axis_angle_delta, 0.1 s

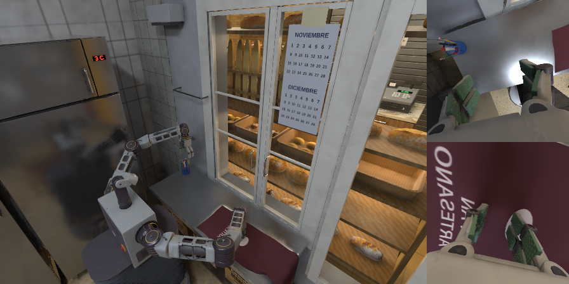R 572 -371 619, 0 0 -100, 0 -100 0, 49. L 660 270 973, 0 0 -100, 0 -100 0, 90. Camera -208 -1002 1944, 59 64 -50, 72 -69 -4

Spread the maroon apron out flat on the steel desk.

right position: 0.0 -3.0 -0.3; rotation: -0.41 0.91 -0.09 0.3
left position: 0.0 0.0 0.0; rotation: -0.97 0.23 0.07 0.1
